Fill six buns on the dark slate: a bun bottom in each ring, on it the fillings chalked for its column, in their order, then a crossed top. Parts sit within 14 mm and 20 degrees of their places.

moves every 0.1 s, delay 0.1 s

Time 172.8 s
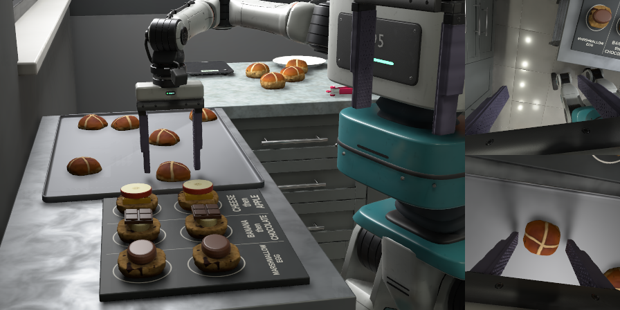C517 R469610577500600500402500482088e493537649 L549549445500600500451500587128e613512419

R500500499499501500496
R501500499498504500500
R501501498497507499500
R501501498495509499500
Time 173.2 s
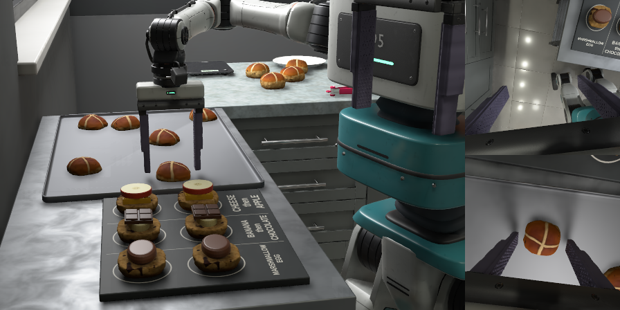C517 R469610577500600499401500485084e494537649 L549549445500600500451500587128e613512419

R501503498495508500500
R501507499498505500500
R500507500
R500504500
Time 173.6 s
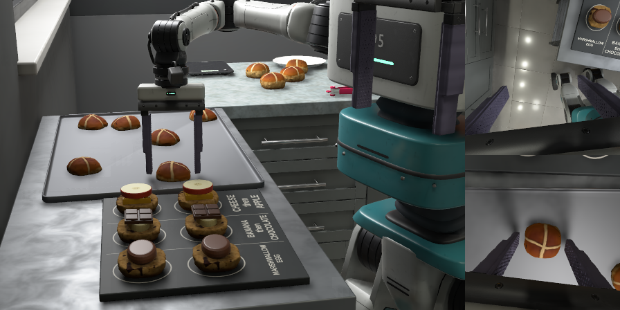C517 R470612577500600493400500496084e496539651 L549549445500600500451500587128e613512419

hold
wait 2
R500500500500500500473
hold
hold
